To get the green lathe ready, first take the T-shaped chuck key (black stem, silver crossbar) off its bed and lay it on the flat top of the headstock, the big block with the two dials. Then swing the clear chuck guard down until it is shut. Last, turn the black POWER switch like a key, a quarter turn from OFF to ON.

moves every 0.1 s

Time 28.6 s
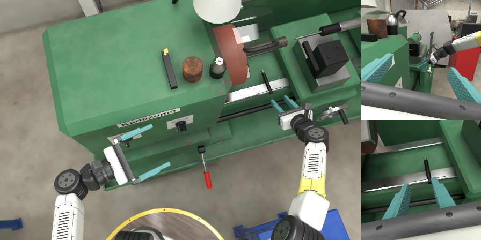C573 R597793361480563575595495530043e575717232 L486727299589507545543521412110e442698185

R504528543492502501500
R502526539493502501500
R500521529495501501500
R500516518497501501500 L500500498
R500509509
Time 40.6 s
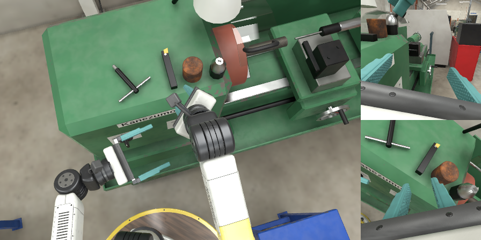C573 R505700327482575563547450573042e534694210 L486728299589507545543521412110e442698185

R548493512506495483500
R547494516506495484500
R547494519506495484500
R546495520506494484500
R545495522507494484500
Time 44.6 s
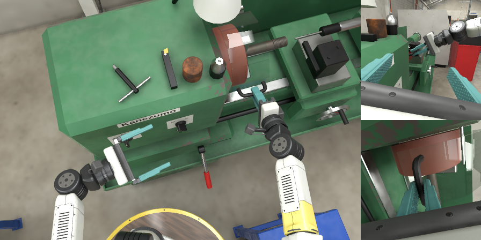C573 R563755352482549585486413547014e568701207 L486728299589507545543521412110e442698185

R497534503500495503500
R497525502500496502500
R498517501500497502500
R498512501
R498510500
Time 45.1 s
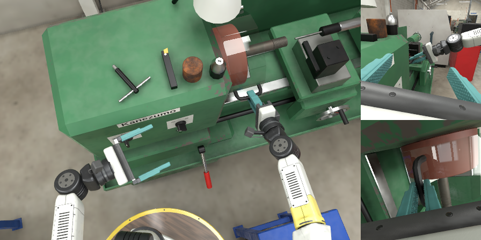C573 R563766354476547585487411545014e580709211 L486728299589507545543521412110e442698185

R498506499
R499505499499499500500
hold
hold
R499505499499499500520
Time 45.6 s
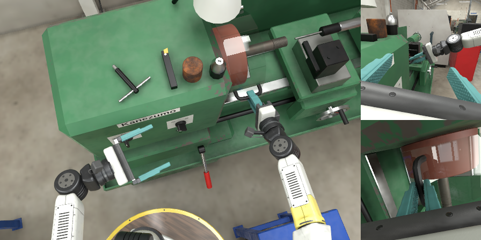C573 R563766354476546585487411545014e580710211 L486728299589507545543521412110e442698185

hold
hold
hold
R499498497
R498495489
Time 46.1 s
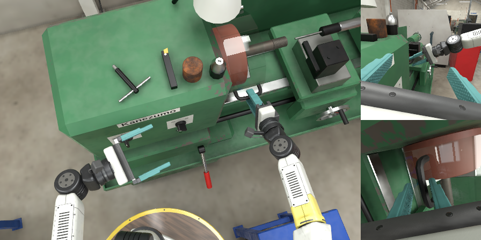C573 R562767353475547585487412545034e581710211 L486728299589507545543521412110e442698185

R495493480500501502500
R486493469501502507500
R475495462501504513500
R466498461501505516500
R460501464502505517500
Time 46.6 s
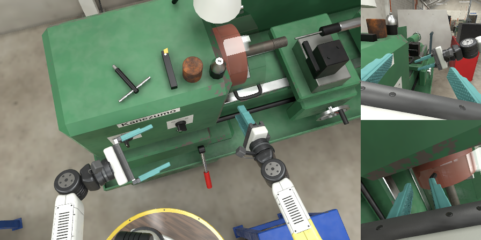C573 R550765336473541587507411544034e585709196 L486728298589507545542521412110e442698185

R457502468502505517500
R455502470502505518500
R453502472502505518500
R453502474502505517500e529532515
R451503477502505517500e522530527
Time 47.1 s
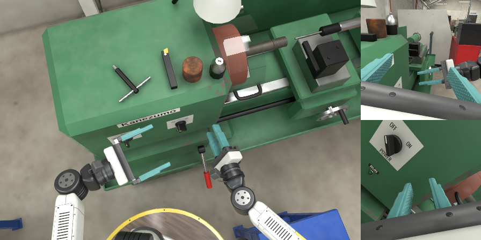C573 R526767320471528591541417539034e601723194 L486728299589507545543521412110e442698185

R451503479502505517500e515529540
R451504485503505517500e506526554
R454505493503505515500e495523562
R468504508504503511500e491522556
R483502520505502506500e494522542
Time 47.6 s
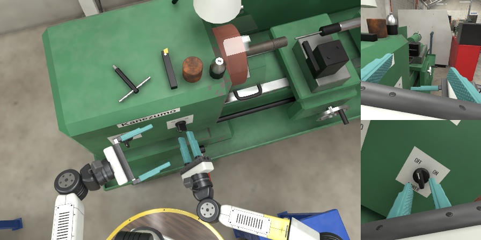C573 R504770318472515595564429530034e603736221 L486728299589507545543521412110e442698185

R493500521504501503500
R496499515503500501500
R498499506
R499499501501500500500
hold
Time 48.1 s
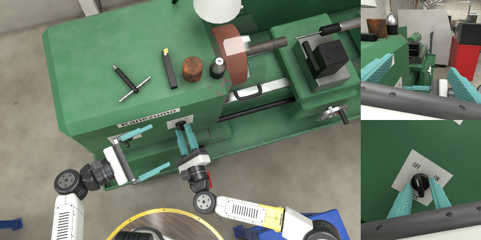C573 R502769324472511595566430527034e601742230 L486728299589507545543521412110e442698185

R500500499500500500466
hold
hold
hold
hold
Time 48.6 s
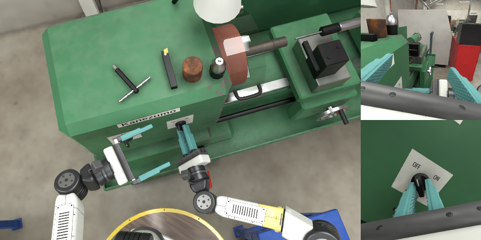C573 R502770324472511595565430528011e601742230 L486728299589507545543521412110e442698185

hold
hold
hold
hold
hold
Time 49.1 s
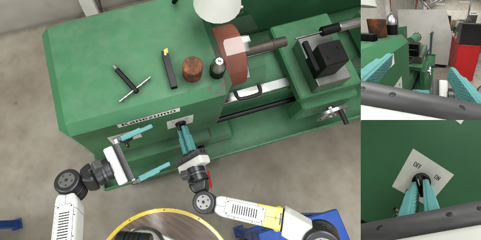C573 R502770324472511595566430527011e601742230 L486728299589507545543521412110e442698185

R501498499497501510500
R501498499494502522500
R501498499490504534500
R501498499487505544500
R501498500486505548500
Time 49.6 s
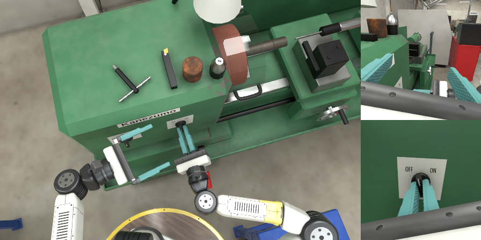C573 R502770324472510595591472530010e605760237 L486728299589507545543521412110e442698185

R501497500486505549500
R502497500487505547500
R502497500488505545500e491561519
R503498500490507538500e487551519
R503498500492507529500e486536516
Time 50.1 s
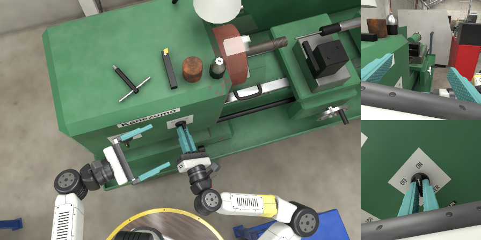C573 R501770323469510595578560519010e604791246 L486728299589507545543521412110e442698185

R503498500494505520500
R503498500497505513500
R503498500498504507500
hold
hold
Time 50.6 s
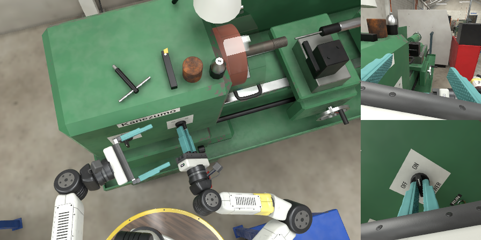C573 R501770323470510595569571514011e601798248 L486728299589507545543521412110e442698185

R503498500500503503531
hold
hold
hold
hold
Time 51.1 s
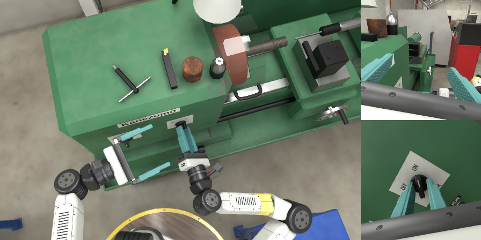C573 R502770324471510595568572513036e601798248 L486728299589507545543521412110e442698185

hold
hold
hold
R500499498499500500528
R501498495497500499500
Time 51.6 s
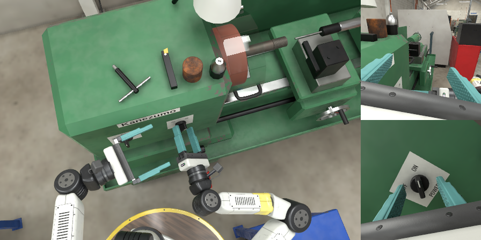C573 R502770323472511595568573511070e600798249 L486728299589507545543521412110e442698185

R503497490495500498500
R504496483491500498500
R506495478488500497500
R506495475486500496500
R507495475486500496500
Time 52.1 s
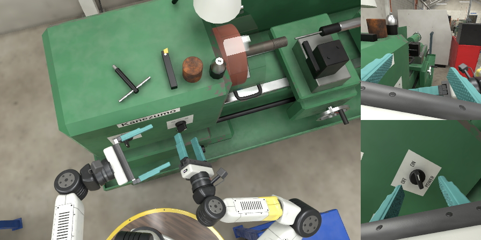C573 R505768315473529592571570499070e603784247 L486728299589507545543521412110e442698185

R506495477487500496500e501473496
R505496481489500496500
R502497486492500497500
R501497490495500499500
R501498494
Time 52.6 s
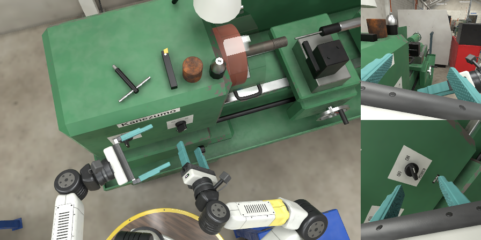C573 R507766305475546585575565487070e603772245 L486728299589507545543521412110e442698185

R501499498499500500500
hold
hold
hold
hold
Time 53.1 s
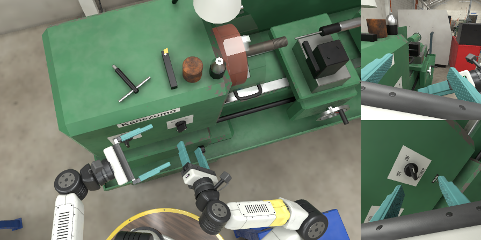C573 R508766305475547585575565486070e603772245 L486728299589507545543521412110e442698185

R499500499
R498500500
hold
hold
hold
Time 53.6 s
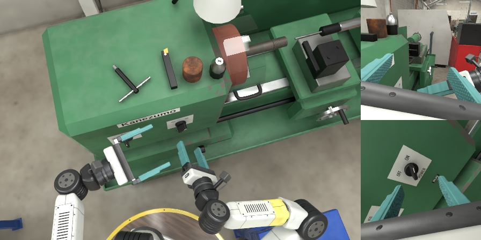C573 R507766306475547585575565486070e603772245 L486728299589507545543521412110e442698185

hold
hold
hold
hold
hold
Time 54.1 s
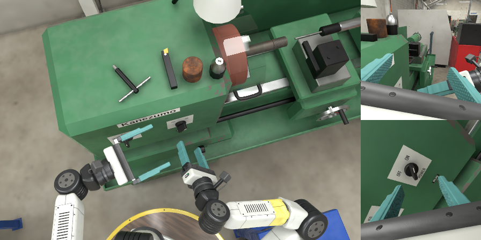C573 R507766306475547585575565486070e603772245 L486728299589507545543521412110e442698185

hold
hold
hold
hold
hold
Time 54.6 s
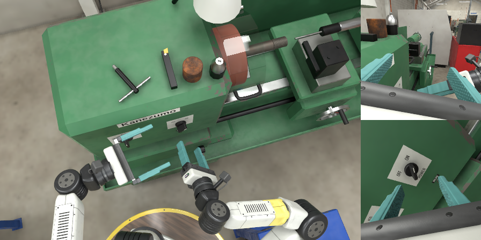C573 R507766306475547585575565486070e603772245 L486728299589507545543521412110e442698185

hold
hold
hold
hold
hold
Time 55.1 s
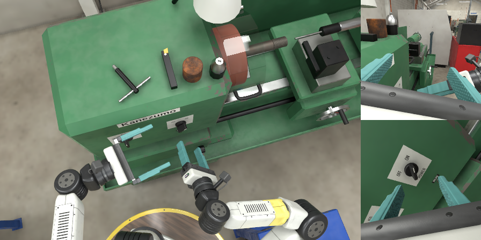C573 R507766306475547585575565486070e603772245 L486728299589507545543521412110e442698185

done
